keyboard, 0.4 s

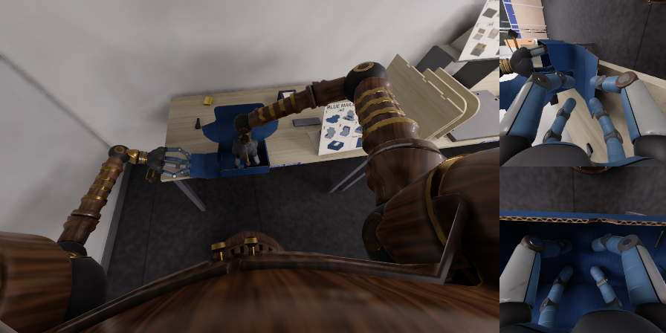R -20 790 491, 1 100 0, -80 1 60, 57, tips 0 -40 179, 39 -4 178, -1 36 178, -39 -2 179. L -328 752 443, 87 49 11, -25 62 -75, 45, tips 0 33 179, 33 0 179, 0 -32 179, -32 0 179. Base. Camera 811, 0 87 50, 100 0 0

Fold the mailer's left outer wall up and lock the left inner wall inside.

R> z8 index 1 2 0 middle 0 2 0 ring 0 1 0 L> z10 thumb 0 1 0
